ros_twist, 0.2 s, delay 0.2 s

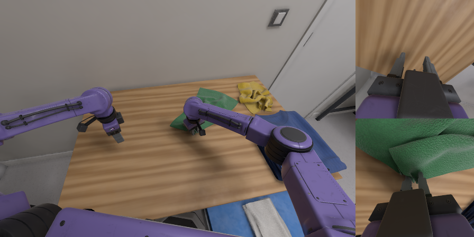R 556 -20 835, 9 -11 -99, 62 -77 14, 21. L 414 312 951, 0 0 -100, -82 -58 0, 50. Base. Head 8 52. Camera 123 11 1487, 61 8 -79, 14 -99 0

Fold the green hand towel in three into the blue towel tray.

right_twist: {linear: {x: 0.012, y: -0.011, z: 0.003}, angular: {x: 0.00, y: -0.02, z: 0.00}}
right_gripper: {position: 0.010}
left_twist: {linear: {x: 0.000, y: 0.000, z: 0.000}, angular: {x: 0.00, y: 0.00, z: 0.00}}
left_gripper: {position: 0.050}
cmd_vel: {linear: {x: 0.000, y: 0.000}, angular: {z: 0.00}}
head: {pan: 0.00, tilt: 0.00}
